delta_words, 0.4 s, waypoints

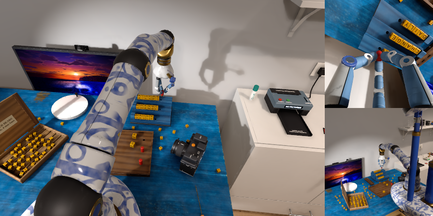R 19 590 766, -1 100 -1, -100 -1 9, 8, tips 0 -12 146, 11 6 146, -10 6 146. Base. Camera 731, 2 68 73, 100 -3 0

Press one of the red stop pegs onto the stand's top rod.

R left 1 down 2 away 2 tipaway 0 close 8t500510495i487492492m514493492
